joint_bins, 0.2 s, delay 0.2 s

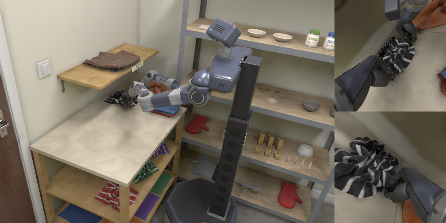R joints -6 48 28 47 -12 -53 -14, 702 -251 816, 4 0 -100, 100 -6 4, 8, tips 15 30 125, 22 52 126, 4 54 125, -13 52 122, -28 58 109. L joints 3 69 -86 49 53 -39 27, 655 -64 849, 8 -5 -100, -86 50 -10, 0, tips 12 -48 122, 21 -45 124, 2 -49 127, -12 -47 122, -28 -49 109. Torso joints 585. Base. Camera -242 1466 1837, 32 -80 -50, -91 -41 7

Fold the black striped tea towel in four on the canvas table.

128 128 128 128 128 128 128 0 129 132 127 128 128 128 128 126 128 128 128 128 129 125 128 128 128 128 128 128 128 128 0 128 128 128 128 128 128 128 128 128 128 128 128 128 128 128 128 128 128 128
